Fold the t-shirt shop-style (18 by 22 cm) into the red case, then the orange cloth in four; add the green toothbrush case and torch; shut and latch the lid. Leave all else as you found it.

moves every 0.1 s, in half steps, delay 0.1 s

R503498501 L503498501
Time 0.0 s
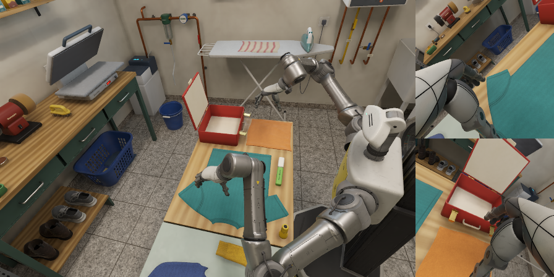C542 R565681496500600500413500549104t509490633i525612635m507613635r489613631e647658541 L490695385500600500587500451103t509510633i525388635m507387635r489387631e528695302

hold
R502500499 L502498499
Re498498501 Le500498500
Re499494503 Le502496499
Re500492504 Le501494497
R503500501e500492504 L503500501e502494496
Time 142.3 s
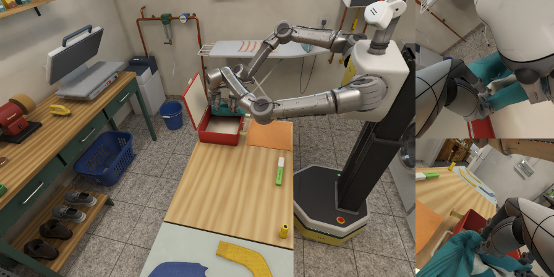C542 R523700523484595473473469409004t516535637i526553635m507556638r489552632e604620596 L497701532490595471494471405003t516463635i524443636m507443636r489448632e551655455

R490526480497496499500t503519495 L490526480497500499500t503477492
R487532475497496499500t503519495 L488530474t503477492
R486532474498496501500t503519495 L487530472497500499500t503477492
R487530472498496501500t503519495 L486530471497500499500t503477492
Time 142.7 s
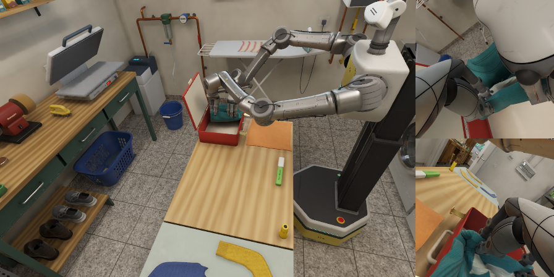C542 R521706519486594470475467409004t516535637i526553635m507556638r489552632e601626592 L494707528492595470494469405003t516463635i524443636m507443636r489448632e552656455

R487528472497496499500t503519495 L487528472496500500500t503477492
R487528472t503519495 L489528471t503477492
R491530470498498501500t503519495 L491528470497500499500t503477492
R491528468498500501500t503519495 L491528468499500498500t503477492
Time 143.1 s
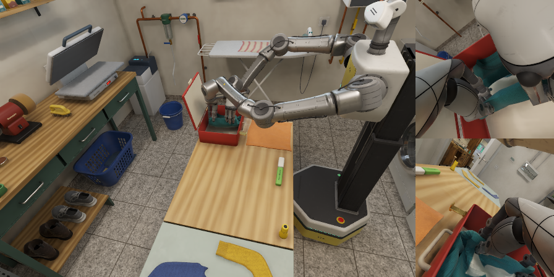C542 R517713513487594469477466409004t516535637i526553635m507556638r489552632e598633584 L491713522492594468493467406003t516463635i524443636m507443636r489448632e552658453

R495526465499500498500t503519495 L495526465t503477492e496504490
R496526464t503519495 L498524463499498498500t503477492
R498524463t503519495 L499524461t503477492
R500522462t503519495 L500524462t503477492
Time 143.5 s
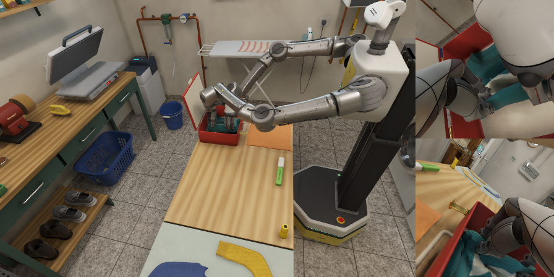C542 R516719505488594468477466409004t516535637i526553635m507556638r489552632e595640577 L489719514493594467493466406003t516463635i524443636m507443636r489448632e552660449

R500522462t503519495 L498522463t503477492
R500520467t503519495 L499518465t503477492
R502514473t503519495 L502512473t503477492
R503506482t503519495 L503506482t503477492
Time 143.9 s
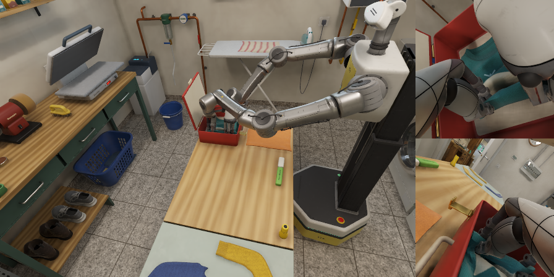C542 R515724498488594468477466409004t516535637i526553635m507556638r489552632e594645571 L488724507494594467493466406003t516463635i524443636m507443636r489448632e552664443

R503502493t503519495 Lt503477492
Rt503519495 Lt503477492
Rt503519495 Lt503477492
Rt503519495 Lt503477492
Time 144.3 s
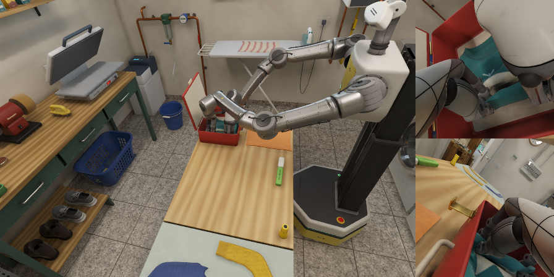C542 R515725496488594468477466409004t516535637i526553635m507556638r489552632e593647569 L488725505494594467493466406003t516463635i524443636m507443636r489448632e552665441

Rt503519495 Lt503477492
Rt503519495 L504498500t503477492
R506496501t503519495 Lt503477492
Rt503519495 Lt503477492
Rt503519495 Lt503477492
Rt503519495 Lt503477492
Rt503519495 Lt503477492
Rt503519495i498494498 Lt503478492
Rt502514496i499499499m500497497r500503500 L502498499t502483495i499506497m500503498r500497500
R504498500497500499500t501504497i500508500m500507498r500508500 L502498496t500496498i500496499m500494499r500488501
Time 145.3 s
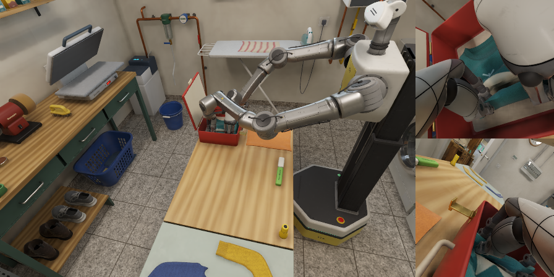C542 R515725496488594468477466409004t516535637i526554636m507556638r489552632e594646570 L488725505494594467493466406003t516463635i524443636m507443636r489448632e552665441

R503498498t500497498i499513500m500514500r500521502 L502498496497500499500t499505499i500488500m500487499r500485500
R503498498498500501500t499495498i500516500m499513499r500516501 L502498496t499507499i500488499m500488499r500490499
R502498499498500501500t499494499i499513499m500508499r500509499 L503496498497500499500t499508499i500490499m500490499r500492499
R503498501497500502500i499505499m500502498r500502498 L502498496t499504500i500496500m499494500r500495500
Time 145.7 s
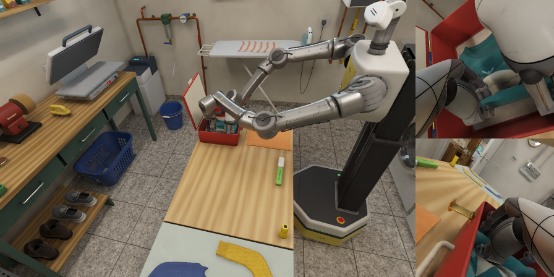C542 R515725496488594467477465409022t515532634i526569636m506570636r489570633e594647569 L488725504494594466493465406020t516468634i525431635m507431635r489433631e552664441

Rt500499500 L502498496497500502500t500501500
R503498498498500501500i500498500 Lt500498500i500499500m500496500r500499500
L503496498t501491498i500502499m500501500r500503500
Rt500501500i500501500r500499500 Lt501486496i500506498m500504499
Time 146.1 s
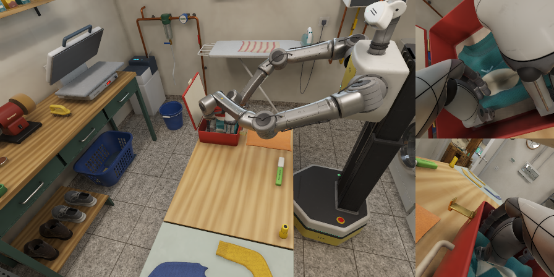C542 R515725496487593465478463410024t515530634i525571635m507570635r489571631e594648570 L488725504493593464494464407025t515469634i525428635m506426634r489429631e552664441

R502492499497500499500t500506499i500499500m500499500r500496500 L503492498497500499500t501484495i499508498m500505499
R502484499t501510498i500496499m500498500r500495500 L502486496t500489497
R502476499497500502500t501509498 L501476497496500500500t499495499
R503470501497500502500t500504499m500499500r500497500e499486503 L501468497496500500500t499499500i500501500m500501500r500501500
